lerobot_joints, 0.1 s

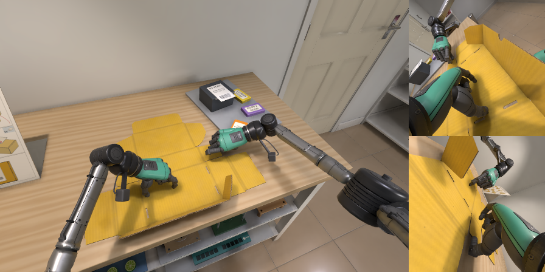R joints 61 31 -56 45 124 -65 -118, 631 -157 10, 41 38 -83, -17 92 34, 29, tips 16 16 107, 16 77 107, 6 44 74, -10 40 66, -21 39 59. L joints 53 19 -40 70 74 -82 -62, 543 61 17, 1 0 -100, 0 100 0, 47, tips 16 -4 125, 15 -88 125, 6 -44 73, -10 -40 65, -22 -40 59. Torso joints 284. Base. Camera 183 72 614, 64 -27 -72, -35 -94 3
{"right_j1.pos": 61.1, "right_j2.pos": 30.6, "right_j3.pos": -55.6, "right_j4.pos": 45.2, "right_j5.pos": 123.5, "right_j6.pos": -65.1, "right_j7.pos": -117.8, "right_grip.pos": 31, "right_thumb_x.pos": 15.8, "right_thumb_y.pos": 16.1, "right_thumb_z.pos": 106.9, "right_index_x.pos": 16.1, "right_index_y.pos": 77.2, "right_index_z.pos": 107.4, "right_middle_x.pos": 5.8, "right_middle_y.pos": 43.9, "right_middle_z.pos": 74.2, "right_ring_x.pos": -9.9, "right_ring_y.pos": 40.3, "right_ring_z.pos": 65.7, "right_little_x.pos": -21.1, "right_little_y.pos": 39.0, "right_little_z.pos": 59.5, "left_j1.pos": 53.0, "left_j2.pos": 19.4, "left_j3.pos": -40.2, "left_j4.pos": 69.7, "left_j5.pos": 73.6, "left_j6.pos": -82.3, "left_j7.pos": -61.6, "left_grip.pos": 49, "left_thumb_x.pos": 15.6, "left_thumb_y.pos": -4.2, "left_thumb_z.pos": 124.8, "left_index_x.pos": 14.8, "left_index_y.pos": -88.1, "left_index_z.pos": 124.9, "left_middle_x.pos": 6.4, "left_middle_y.pos": -43.7, "left_middle_z.pos": 72.7, "left_ring_x.pos": -9.9, "left_ring_y.pos": -40.4, "left_ring_z.pos": 65.2, "left_little_x.pos": -21.7, "left_little_y.pos": -39.5, "left_little_z.pos": 58.9, "t1.pos": 283.6, "forward.pos": 0.0, "left.pos": 0.0, "turn_left.pos": 0.0}

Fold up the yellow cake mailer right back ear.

{"right_j1.pos": 61.8, "right_j2.pos": 28.1, "right_j3.pos": -54.9, "right_j4.pos": 40.9, "right_j5.pos": 124.6, "right_j6.pos": -67.8, "right_j7.pos": -120.2, "right_grip.pos": 26, "right_thumb_x.pos": 17.5, "right_thumb_y.pos": 20.1, "right_thumb_z.pos": 104.9, "right_index_x.pos": 16.3, "right_index_y.pos": 77.9, "right_index_z.pos": 107.3, "right_middle_x.pos": 5.8, "right_middle_y.pos": 43.9, "right_middle_z.pos": 74.1, "right_ring_x.pos": -9.9, "right_ring_y.pos": 40.7, "right_ring_z.pos": 66.2, "right_little_x.pos": -20.8, "right_little_y.pos": 39.1, "right_little_z.pos": 59.5, "left_j1.pos": 53.1, "left_j2.pos": 18.9, "left_j3.pos": -41.3, "left_j4.pos": 68.0, "left_j5.pos": 72.4, "left_j6.pos": -82.1, "left_j7.pos": -61.9, "left_grip.pos": 49, "left_thumb_x.pos": 15.3, "left_thumb_y.pos": -4.9, "left_thumb_z.pos": 124.6, "left_index_x.pos": 14.6, "left_index_y.pos": -89.5, "left_index_z.pos": 125.8, "left_middle_x.pos": 6.4, "left_middle_y.pos": -43.7, "left_middle_z.pos": 72.8, "left_ring_x.pos": -9.9, "left_ring_y.pos": -40.4, "left_ring_z.pos": 64.8, "left_little_x.pos": -21.4, "left_little_y.pos": -39.5, "left_little_z.pos": 58.5, "t1.pos": 282.9, "forward.pos": 0.0, "left.pos": 0.0, "turn_left.pos": 0.0}
